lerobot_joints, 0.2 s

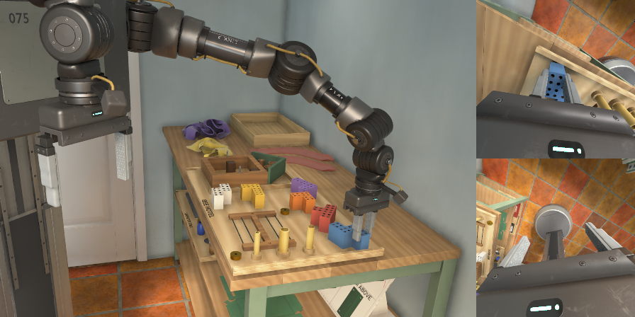R joints 113 18 -98 135 -74 15 -152, 367 -122 347, 0 0 -100, 0 -100 0, 110. L joints 78 36 -125 42 -51 22 81, 588 513 57, 0 0 -100, -45 -89 0, 28. Torso joints 840. Base. Camera 859 -491 593, -52 79 -33, 83 56 3
{"right_j1.pos": 113.0, "right_j2.pos": 18.4, "right_j3.pos": -98.1, "right_j4.pos": 135.5, "right_j5.pos": -73.8, "right_j6.pos": 14.8, "right_j7.pos": -152.4, "right_grip.pos": 100, "left_j1.pos": 77.8, "left_j2.pos": 35.9, "left_j3.pos": -125.3, "left_j4.pos": 42.5, "left_j5.pos": -51.4, "left_j6.pos": 22.2, "left_j7.pos": 81.1, "left_grip.pos": 25, "t1.pos": 839.9, "forward.pos": 0.0, "left.pos": 0.0, "turn_left.pos": 0.0}

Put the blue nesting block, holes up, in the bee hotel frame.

{"right_j1.pos": 113.0, "right_j2.pos": 18.5, "right_j3.pos": -98.0, "right_j4.pos": 135.5, "right_j5.pos": -73.8, "right_j6.pos": 14.8, "right_j7.pos": -152.3, "right_grip.pos": 100, "left_j1.pos": 79.3, "left_j2.pos": 37.0, "left_j3.pos": -124.8, "left_j4.pos": 44.8, "left_j5.pos": -52.6, "left_j6.pos": 21.1, "left_j7.pos": 81.2, "left_grip.pos": 0, "t1.pos": 840.0, "forward.pos": 0.0, "left.pos": 0.0, "turn_left.pos": 0.0}
